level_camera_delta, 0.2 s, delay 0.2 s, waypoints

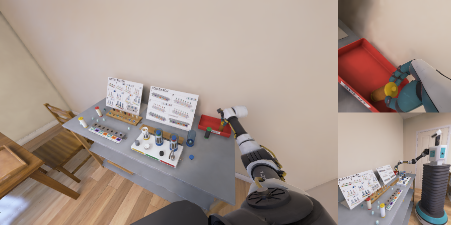R 415 615 609, 0 100 0, 23 0 97, 30, tips 16 23 124, 24 68 126, 6 67 126, -10 43 56, -22 42 51. Base. Head -22 40. Camera 723, 0 64 76, 100 0 0

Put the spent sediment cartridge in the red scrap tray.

R484455501499501500520t500491500i500511500m500512500r500498506l501498505 B500500500 E500500
